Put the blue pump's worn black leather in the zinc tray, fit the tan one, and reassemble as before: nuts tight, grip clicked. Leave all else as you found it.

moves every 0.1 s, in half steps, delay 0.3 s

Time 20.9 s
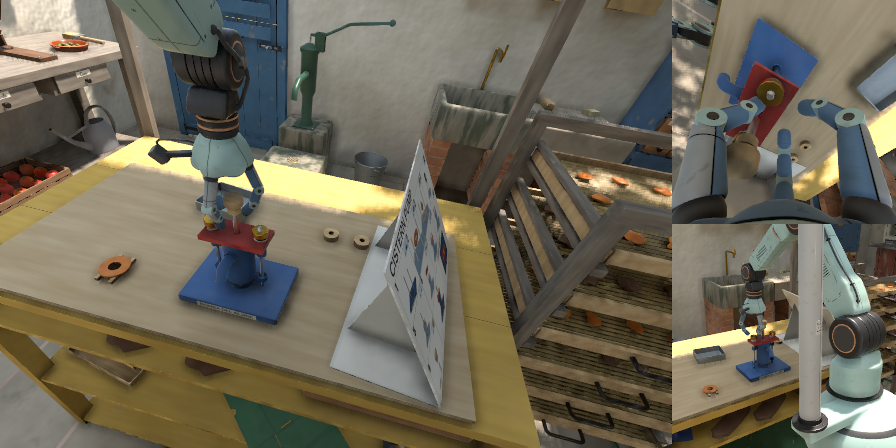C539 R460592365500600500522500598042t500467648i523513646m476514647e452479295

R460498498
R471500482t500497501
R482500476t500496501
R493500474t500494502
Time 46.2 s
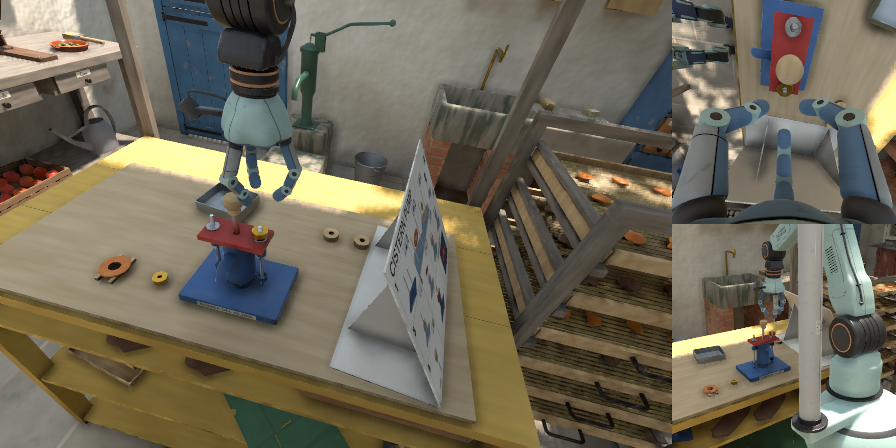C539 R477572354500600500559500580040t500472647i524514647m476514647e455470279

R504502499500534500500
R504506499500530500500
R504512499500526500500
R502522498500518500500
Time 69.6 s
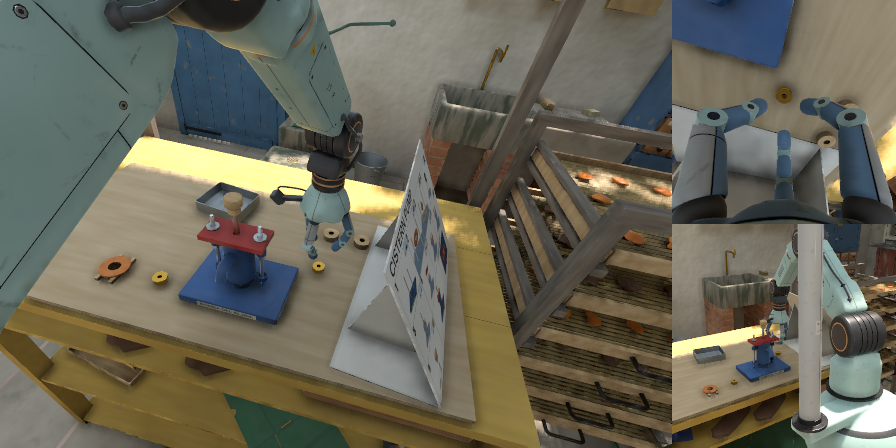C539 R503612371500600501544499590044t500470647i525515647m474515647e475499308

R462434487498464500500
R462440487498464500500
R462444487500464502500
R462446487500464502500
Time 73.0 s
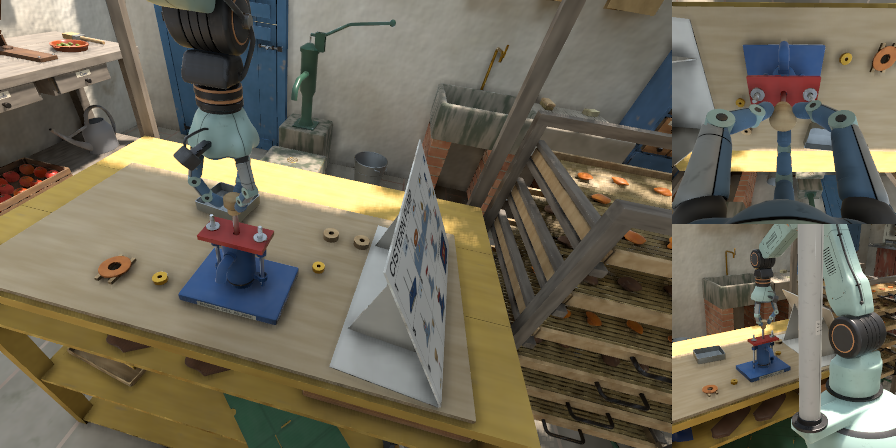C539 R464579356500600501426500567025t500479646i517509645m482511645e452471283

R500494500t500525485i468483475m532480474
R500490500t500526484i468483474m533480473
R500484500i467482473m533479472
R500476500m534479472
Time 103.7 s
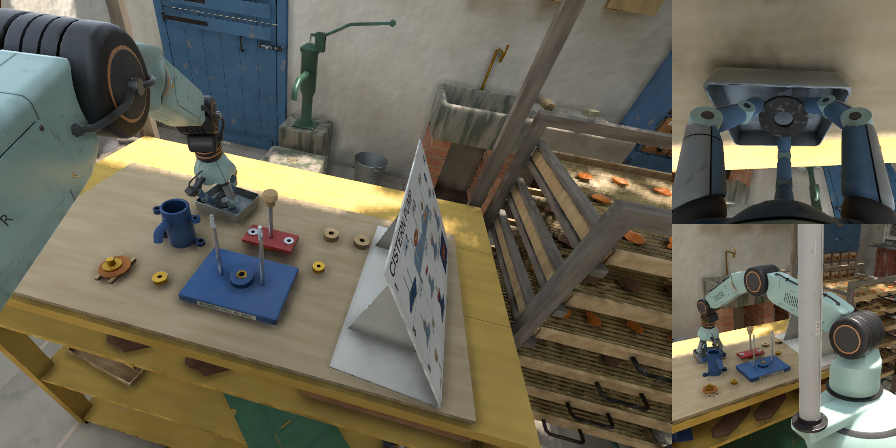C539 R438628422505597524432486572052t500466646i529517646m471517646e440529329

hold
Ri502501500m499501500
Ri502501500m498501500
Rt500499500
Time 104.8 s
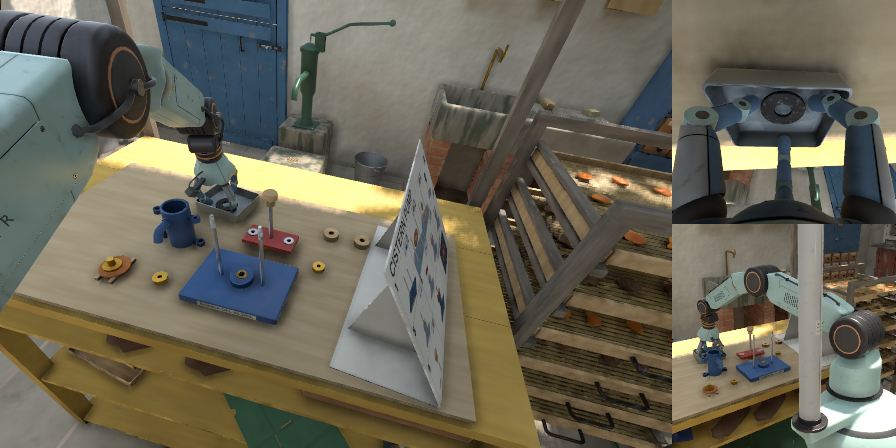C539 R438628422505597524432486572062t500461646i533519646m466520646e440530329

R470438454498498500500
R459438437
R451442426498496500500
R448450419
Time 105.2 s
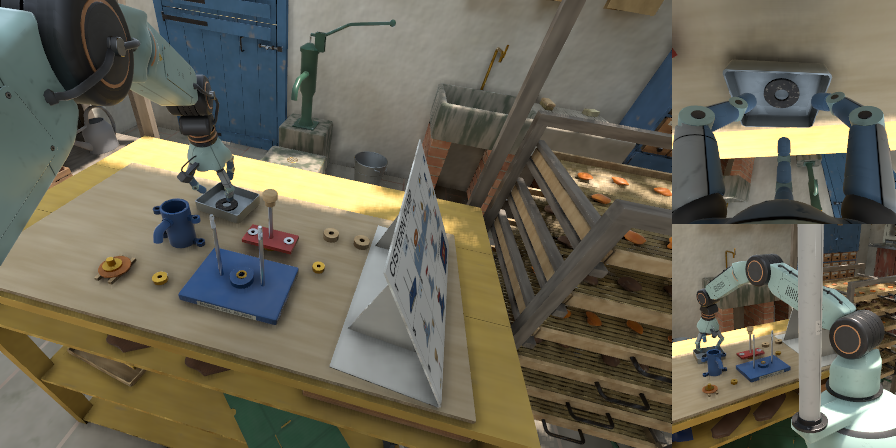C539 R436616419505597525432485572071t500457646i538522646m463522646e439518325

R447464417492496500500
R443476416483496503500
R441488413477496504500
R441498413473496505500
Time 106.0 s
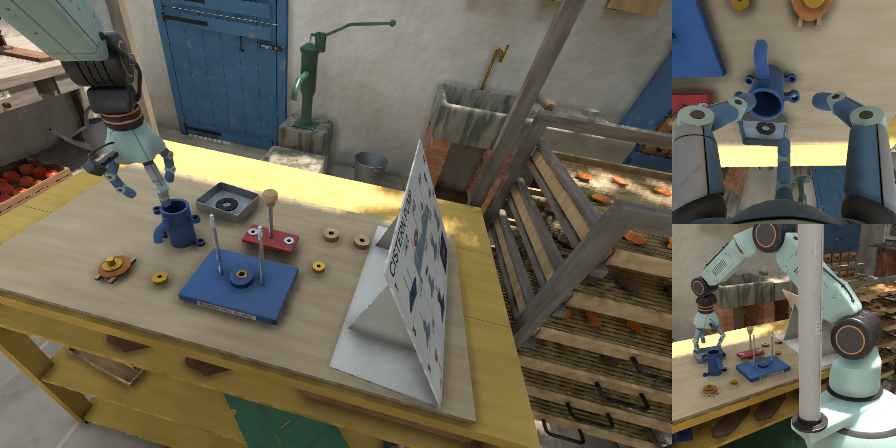C539 R414600384502599510428494570072t500456646i538522646m462522646e430491307

R464542444
R475534463
R486520479
hold
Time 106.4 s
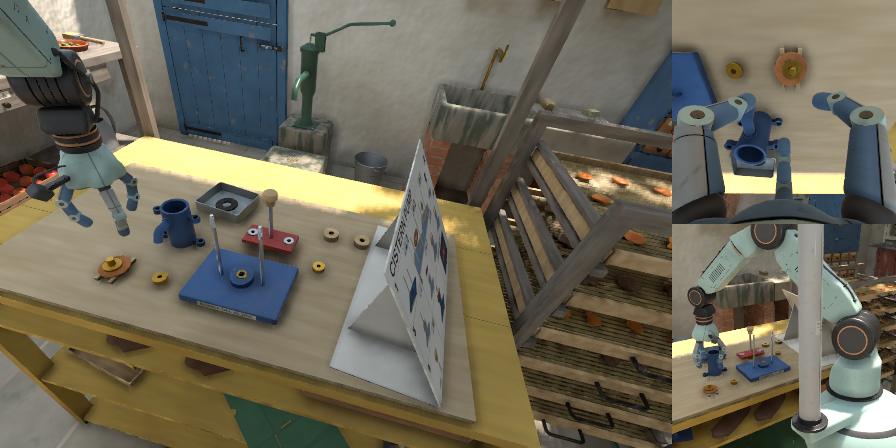C539 R402607366500600501427500568072t500456646i538522646m462522646e425488303

hold
hold
hold
R500502500
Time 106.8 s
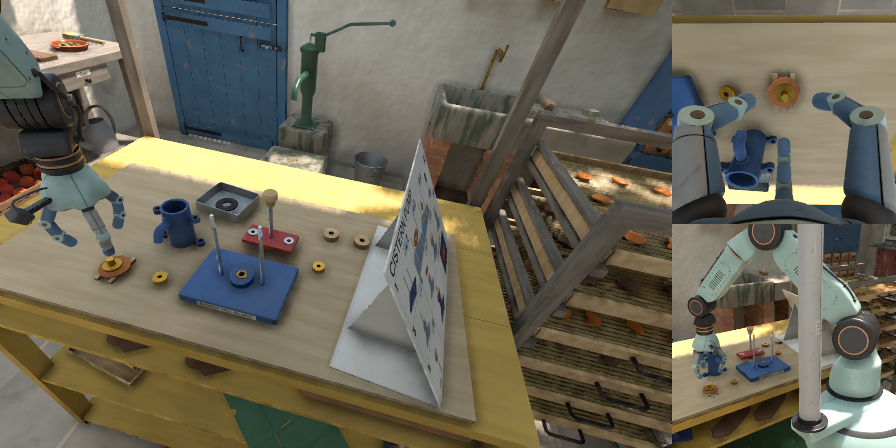C539 R398612360500600500427500568072t500456646i538522646m462522646e423489303

hold
R500500500
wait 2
R500526500
R500554500500498500500
R500570500
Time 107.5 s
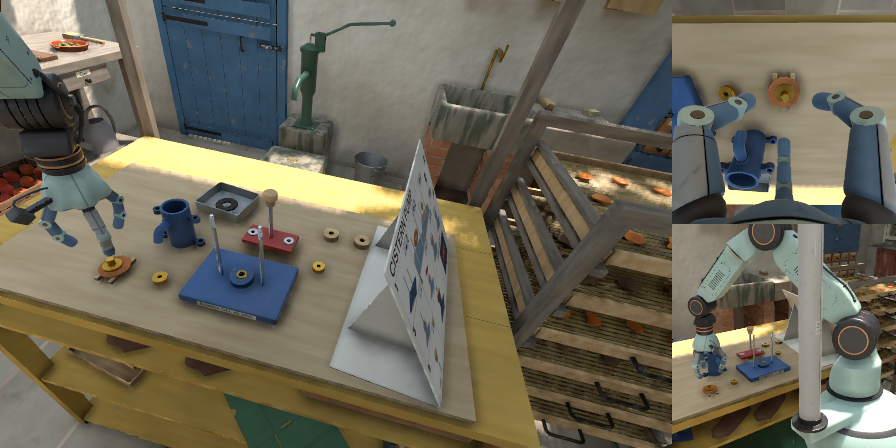C539 R398612361500600500427500568072t500456646i538522646m462522646e423489303

R500568500t500505500i495497500m505497500
R500560500t500501501i498499500m502499500
R500544500t500506500i492495499m508495499
R500524500t500504500i496498500m504498500
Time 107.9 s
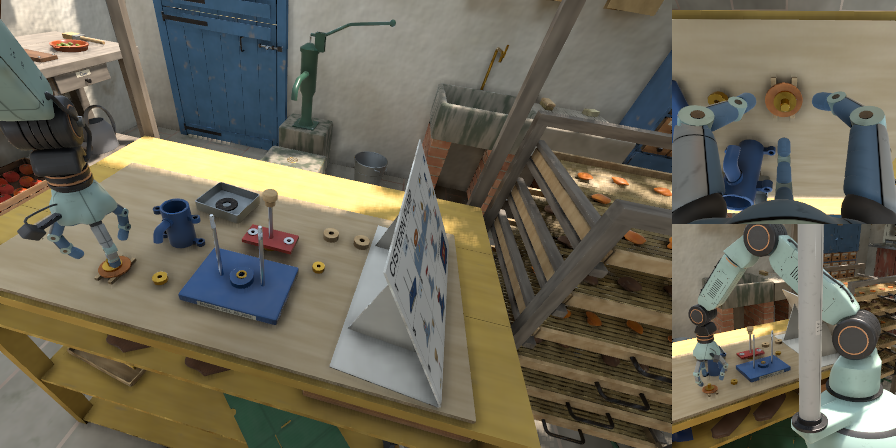C539 R398622361500600500426500567072t500456646i538522646m462522646e421494308

Rt500505500i496498500m504498500
Rt500504501i497498501m503498501
Rt500504500
Ri497498499m504498499
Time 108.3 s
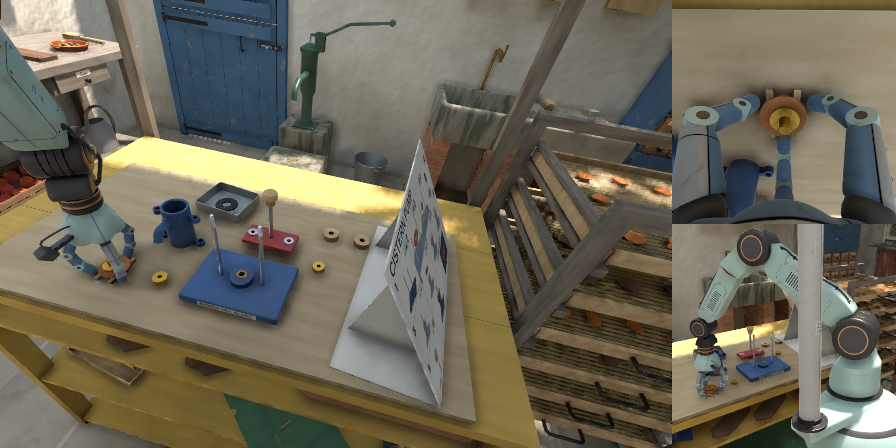C539 R398632361500600500426500567059t500462646i532519646m468518646e420500312

Rt500508497i489494496m511493496
Rt500514495i482490493m518489492
R500498500t500515495i482489493m518489492
R500496500m518490493
R500486500t500514496
R500476498
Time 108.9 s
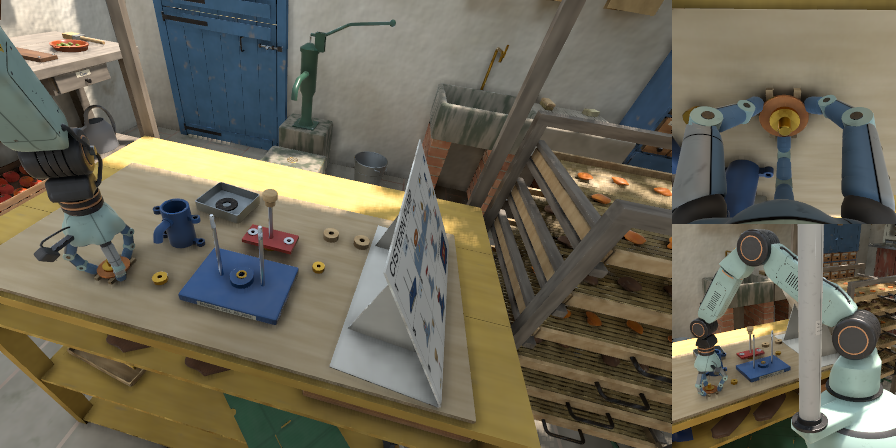C539 R398632361500600500426500567052t500466646i529517646m471517646e420500312

R502464498
R506454501
R516436503
R528420501
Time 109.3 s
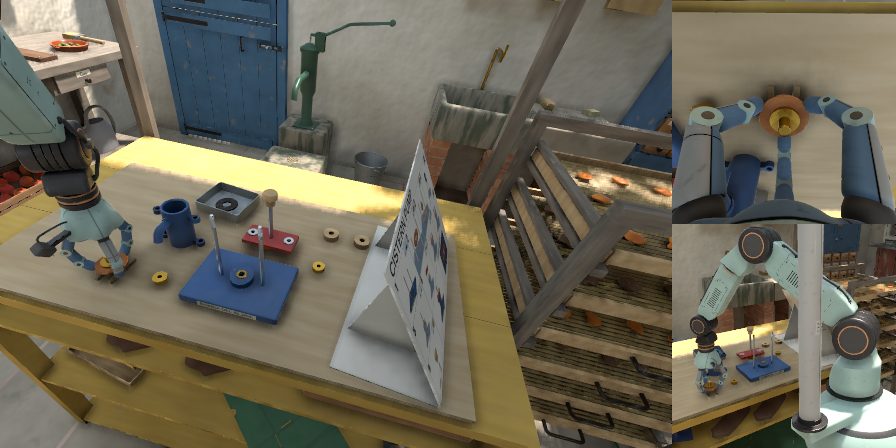C539 R398628360500600500426500567052t500466646i529517646m472517646e420498310

R543412500500500500500
R553412502
R562414504
R573424504
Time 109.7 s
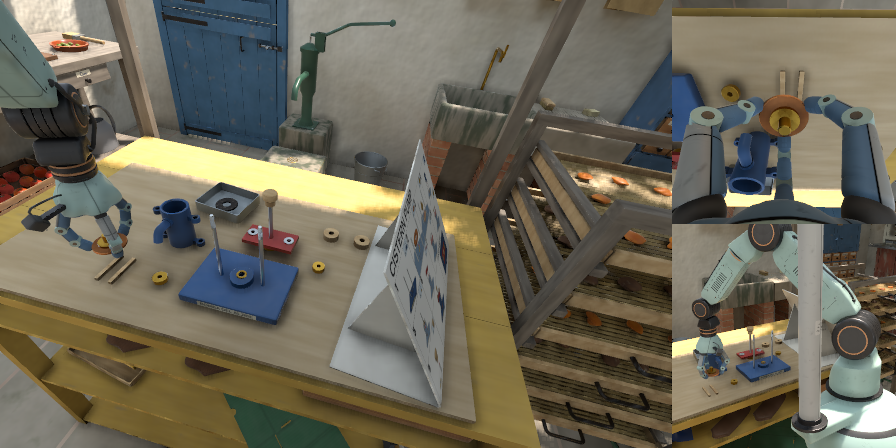C539 R403612361500600501426499567051t500466646i530517646m472517646e424490304

R583436504
R589442505
R591448505
R593452505i482491494m517489494
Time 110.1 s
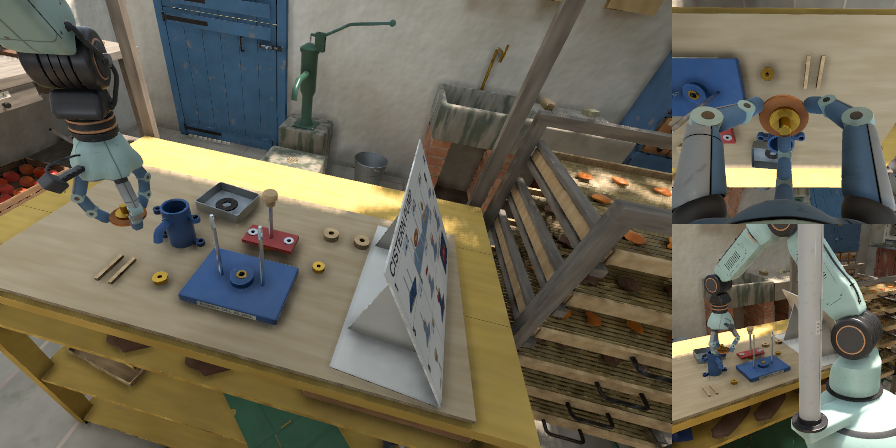C539 R415596361500600501426499567051t500466646i530517646m472517646e433479295

R597462506
R601470505
R601486505
R597498506
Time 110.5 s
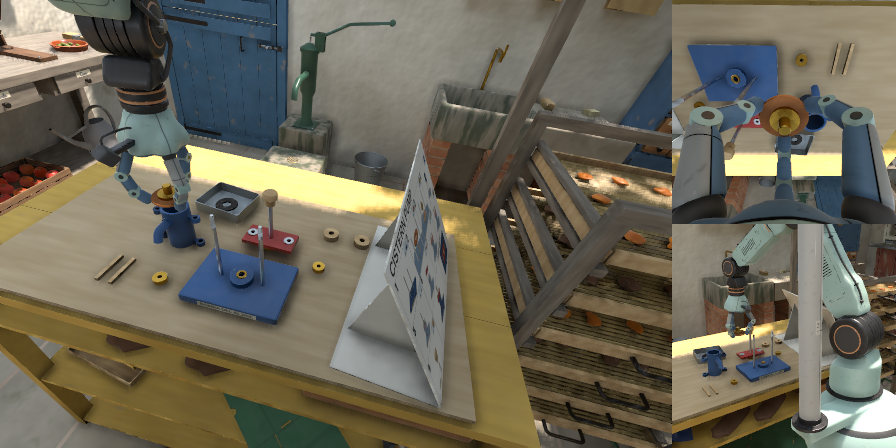C539 R439583363500600501426499567052t500466646i529517646m471517646e442474289

R578502505
R558504503500500500500
R530504502
R510500502
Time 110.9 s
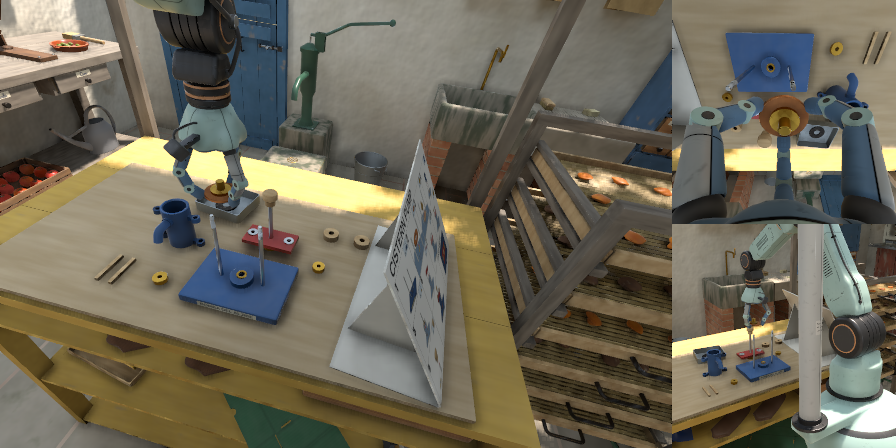C539 R460581364500600501426499567051t500466646i529517646m471516646e450474289

hold
hold
hold
hold
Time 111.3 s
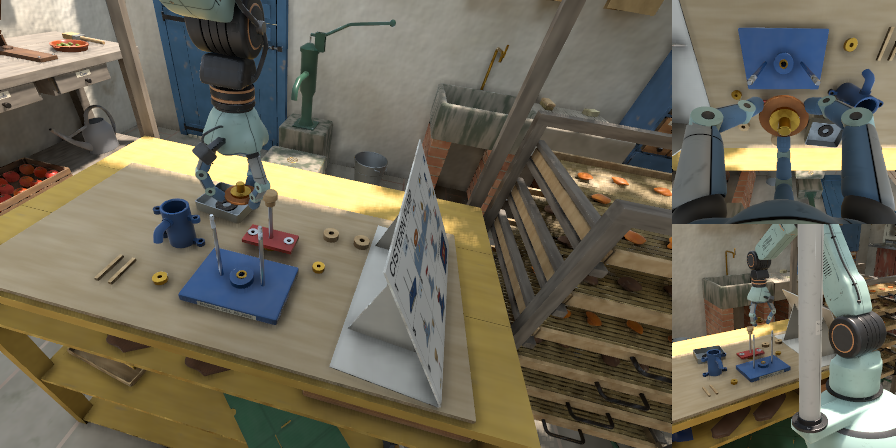C539 R466581364499600501426499567051t500466646i529517646m471516646e453475290

Ri483489494m518490493
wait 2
R494510477
R490524455
R491538462
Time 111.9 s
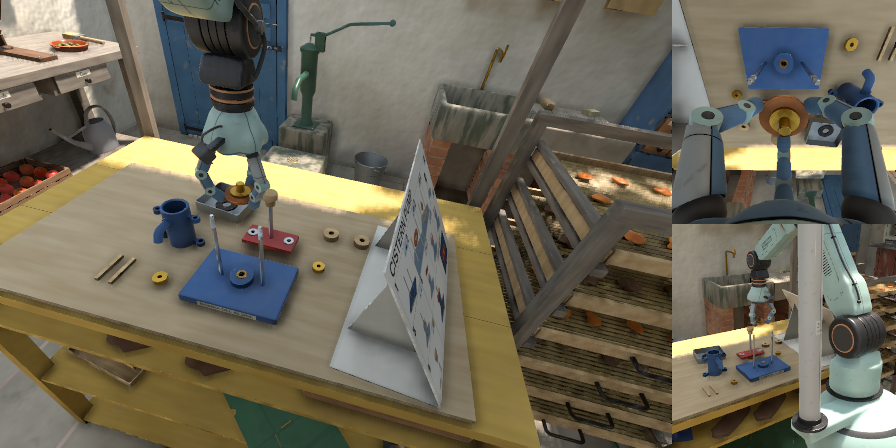C539 R466581364500600501426499567051t500466646i529517646m471517646e453475289

R494554477
R498576491
R500592498
R500590500
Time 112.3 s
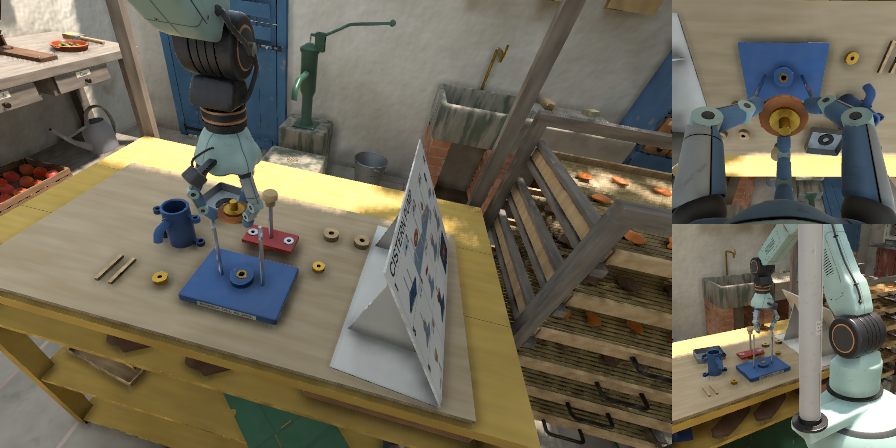C539 R464588357500600501426499567051t500466646i529517646m471517646e453474287

R500580500
R500570500
R502562500
R502550500
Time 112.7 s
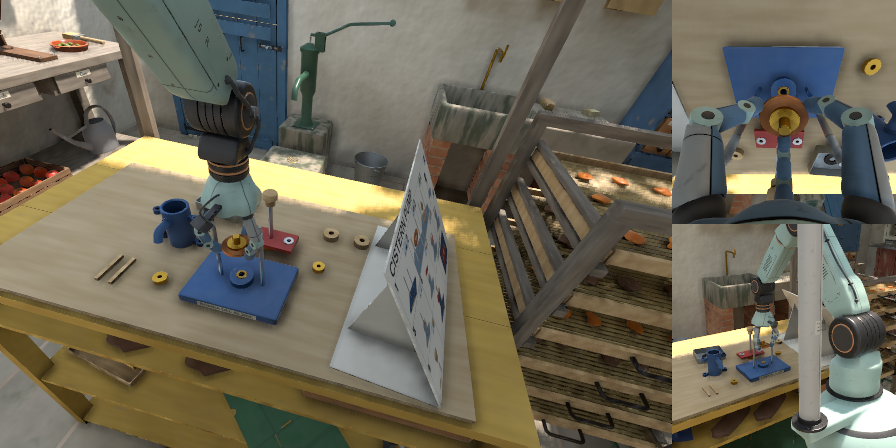C539 R464607357500600500426500567051t500466646i529517646m471517646e454480296

R500536500
R500524500
R500518500
R500514500
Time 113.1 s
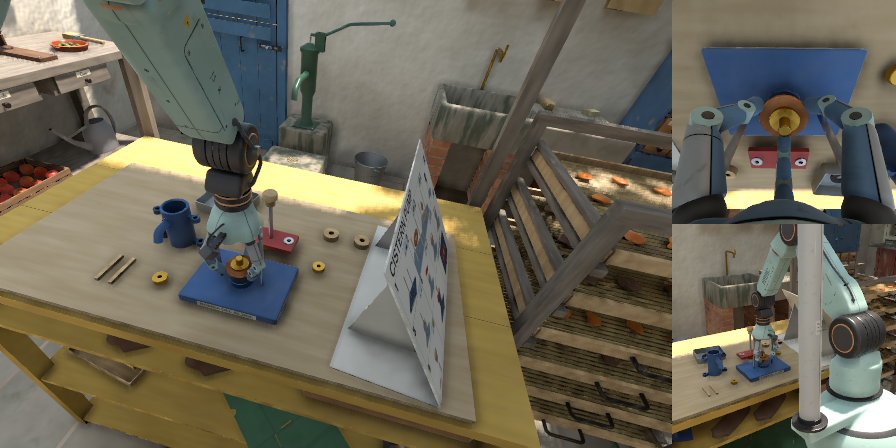C539 R465620357500600500426499567051t500466646i529517646m471517646e456488304

R498512500
R498512502
R500510500t500510497i487492495m514492495
R500506500t500504499i495497499m505497499
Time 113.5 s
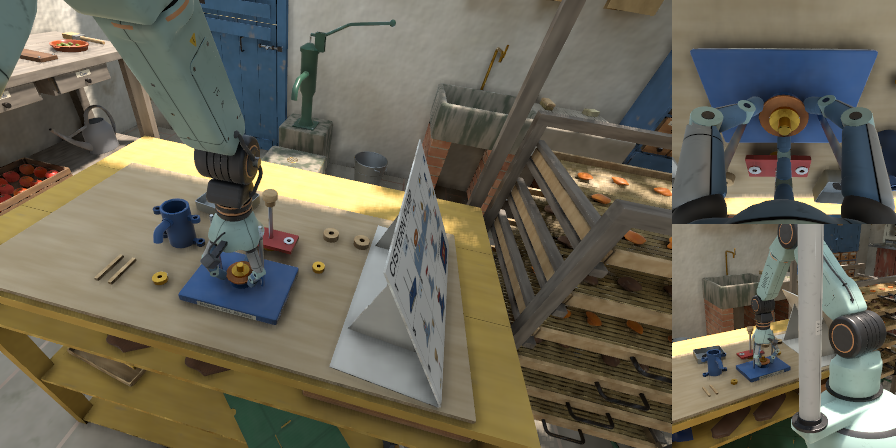C539 R465624357500600501426499567051t500466646i529517646m471517646e456490306

Rt500499500i501500500m499500500
Rt500497500i503502500m497502500
Rt500495500i504502500m496502500
Rt500492500i507504500m493504500
Rt500495500i505503500
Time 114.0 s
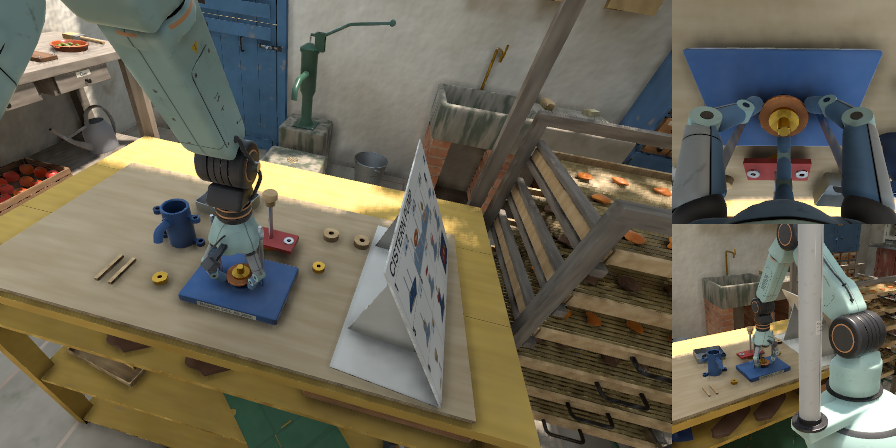C539 R464625357500600501426499567055t500464646i530518646m470517646e456491308

Rm497502500
hold
hold
R500472500
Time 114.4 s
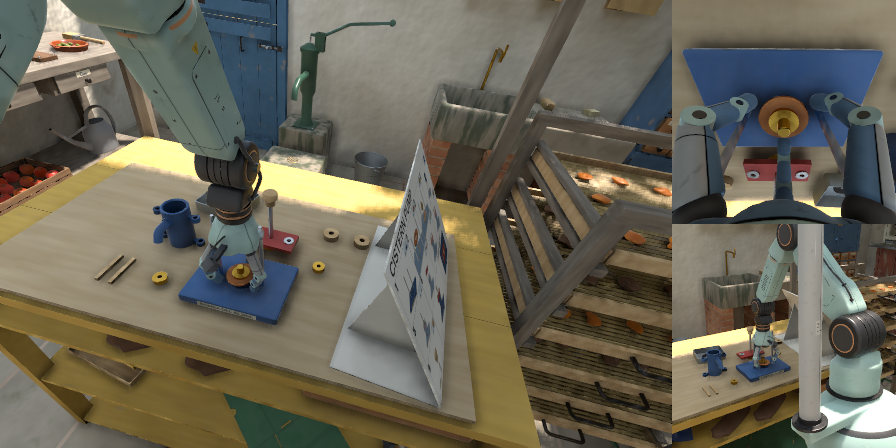C539 R464626357500600501426499567069t500457646i536521646m463521646e456492308

R500442500
R500420500
R500406500
R500398500
R500398500
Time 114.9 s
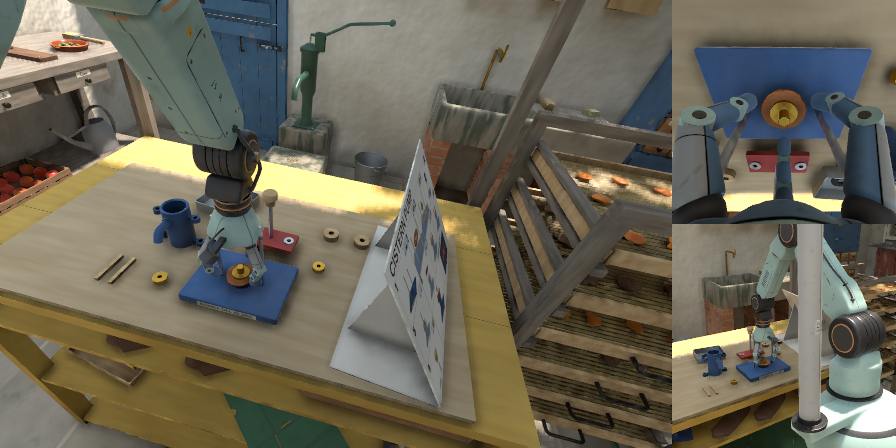C539 R464619357500600501426499567069t500457646i537521646m463521646e456488304

R502406500
R500416500
R493432507
R481454515
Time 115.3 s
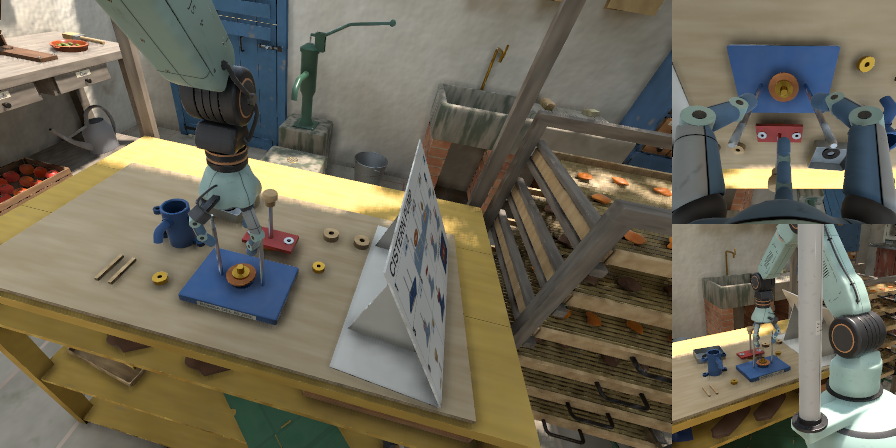C539 R464600357500600501426499567069t500457646i537521646m463521646e454477292

R460474531
R438488545
R424500555
R417508560
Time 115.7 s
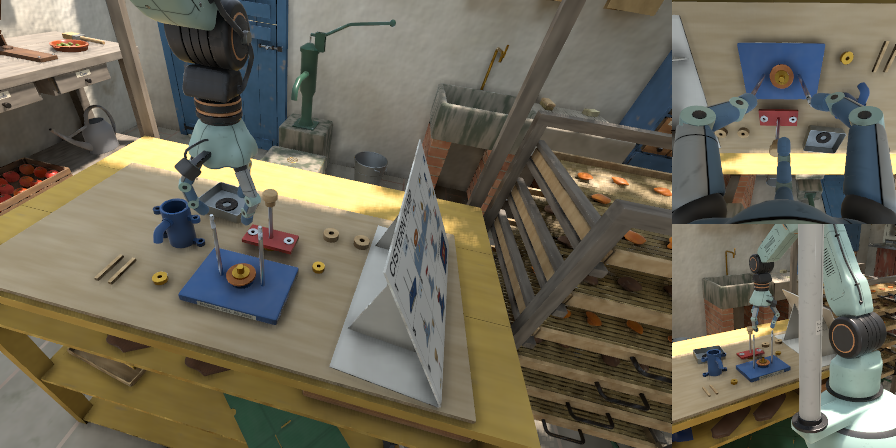C539 R463582358500600501426499567069t500457646i537521646m463521646e452473285

R415514561
R417516562
R420518558
R424520555
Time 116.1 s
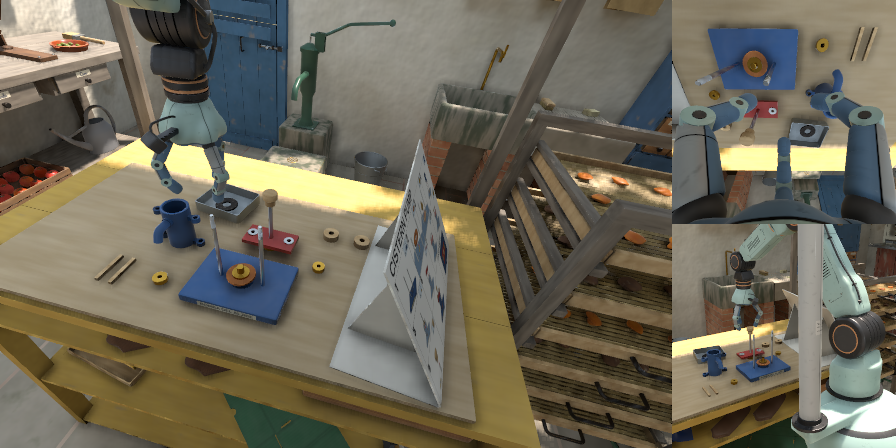C539 R447581369500600500426500567069t500457646i537521646m463521646e446477293

R441516544502500500500
R456512530
R477506516
R493502507
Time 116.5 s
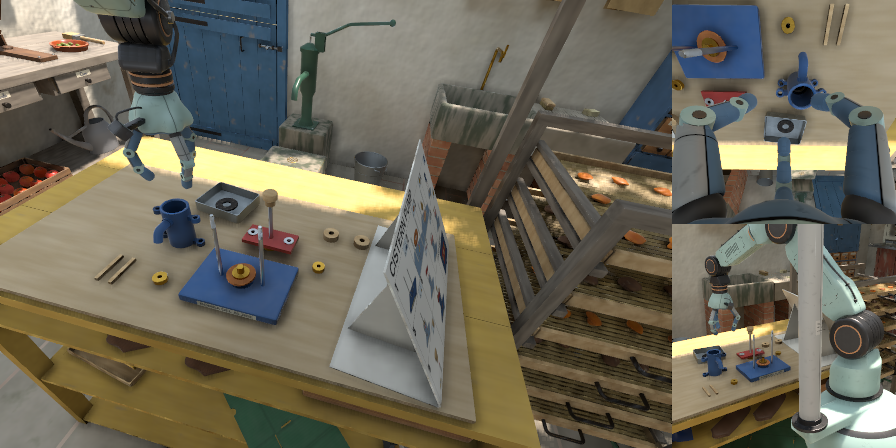C539 R429585382500600500426500567069t500457646i537521646m463521646e439486304

hold
hold
hold
hold
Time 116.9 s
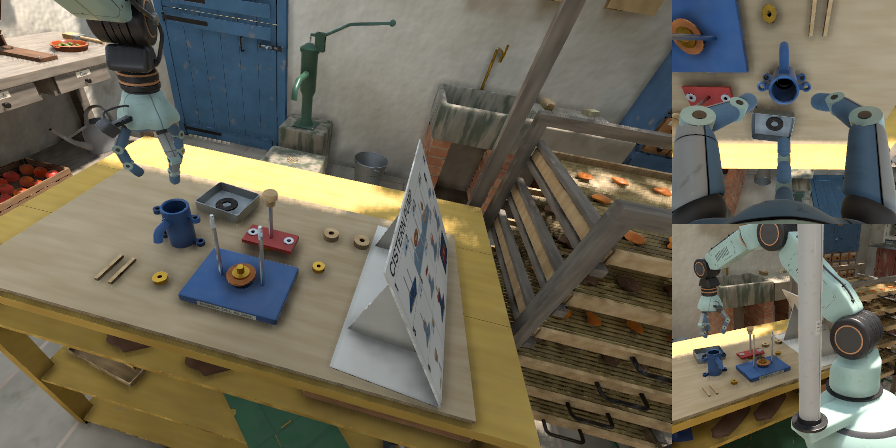C539 R422587386500600500426500567069t500457646i537521646m463521646e435490307

hold
R500520500
R500544500
R500564502
R500572502
R500570500
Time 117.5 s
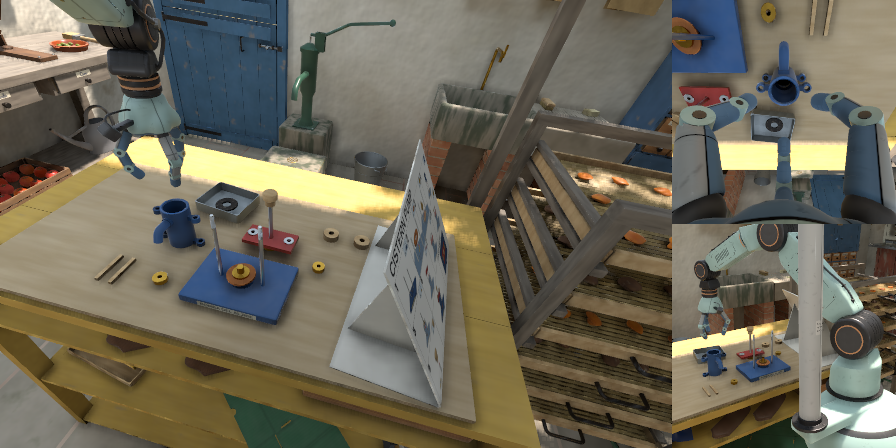C539 R423590387500600501426499567069t500457646i537521646m463521646e435491308

R500564498t500505500i495497500m505497500
R500554500t500511500i490494500m510494500
R500540500t500502500i497498500m503498500
R500520500t500512497i484491495m516491495
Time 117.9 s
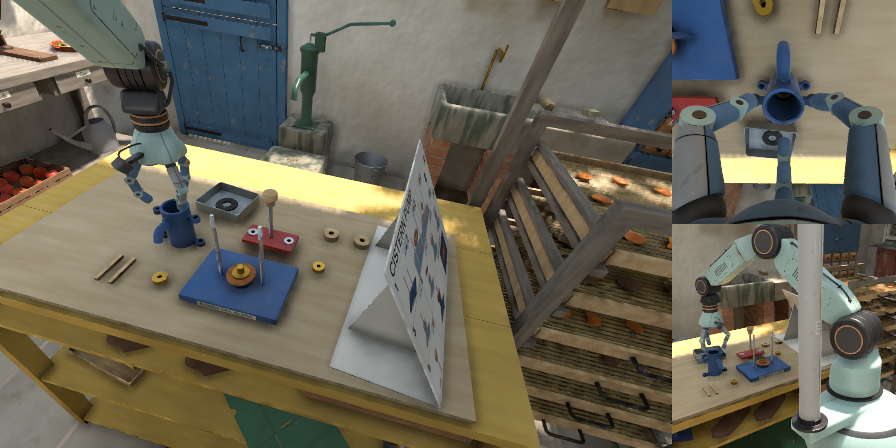C539 R422603387500600501426499567069t500457646i537521646m463521646e435497312

Rt500523492i472484487m529483487
R500502500t500531487i464479479m538478478
hold
hold
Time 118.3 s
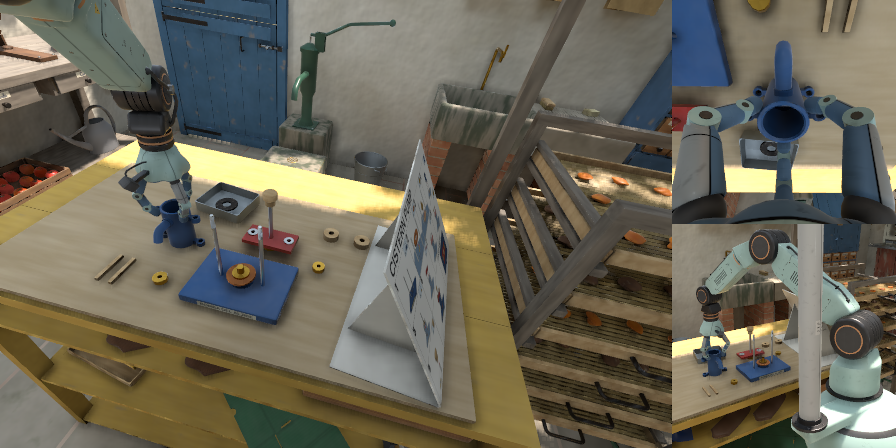C539 R422612387500600501426499567053t500465646i529517646m470517646e434501315

R498498500
R498492500
R500482500
R502468498
R509448494
R519432487
R535416478
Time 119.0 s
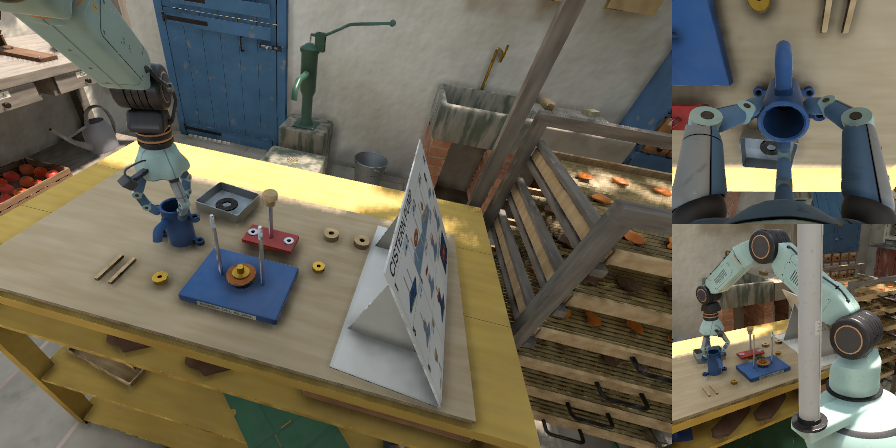C539 R422611387500600501426499567051t500466646i528517645m471517646e434500315

R548408471
R555408466
R558412462
R558416464
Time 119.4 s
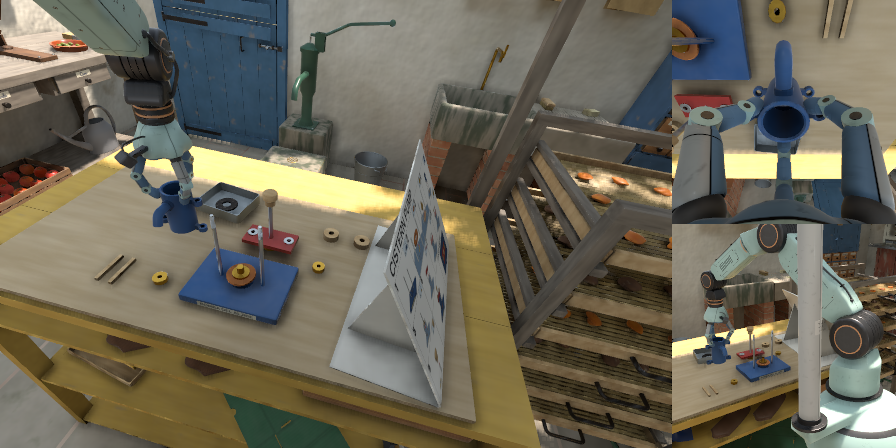C539 R428596384500600501426499567051t500466646i528517645m471517646e437492309

R560414465
R562418463
R567424460
R571444457
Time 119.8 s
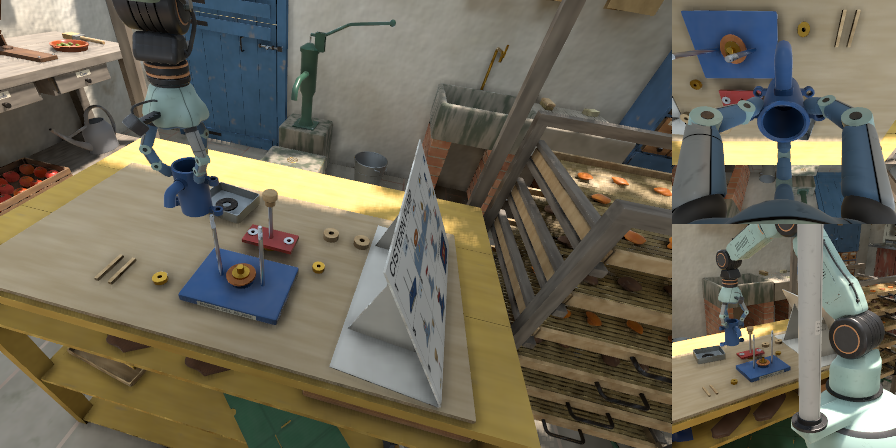C539 R441577376500600502426499567051t500466646i528517645m471517646e443480297

R574462453
R565478459
R548490471
R525496484
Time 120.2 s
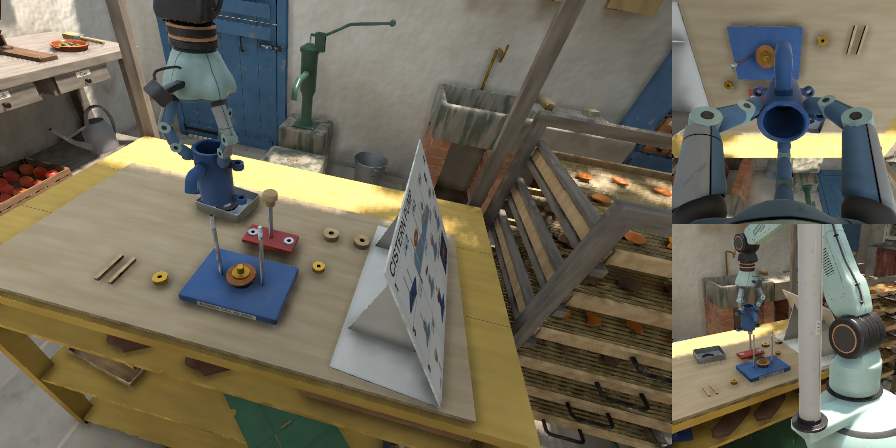C539 R456564367500600501426499567051t500466646i528517645m471517646e448472285

R509498496
hold
hold
hold
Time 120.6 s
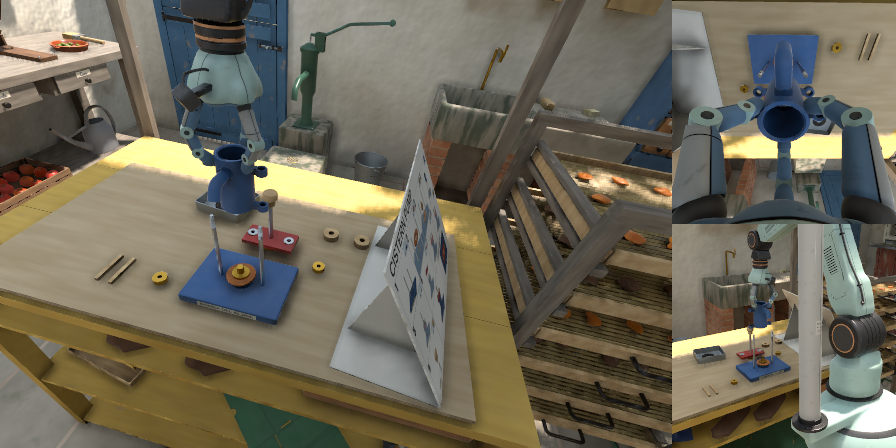C539 R465563361500600501426499567051t500466646i529517645m471517646e451470280

R500494498
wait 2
R496502481
R492510466498502500500
R495512475
R498514489
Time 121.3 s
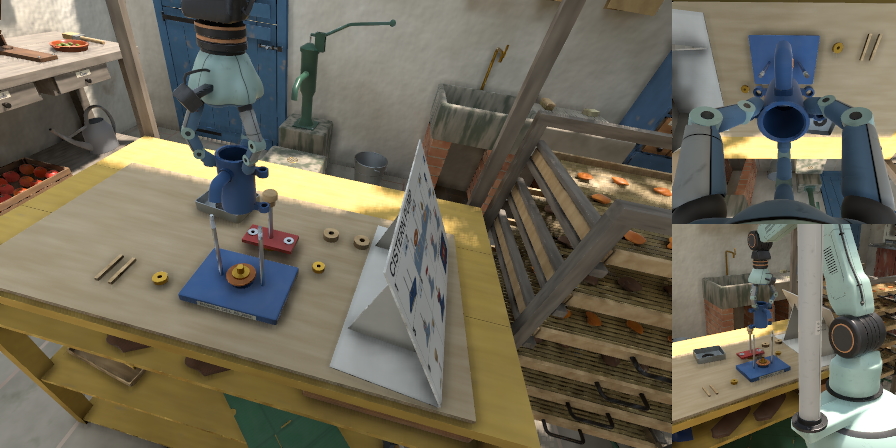C539 R465563361500600501426499567051t500466646i528517645m471517646e451470280

R500514498
R500514500
R500514498
R500516498
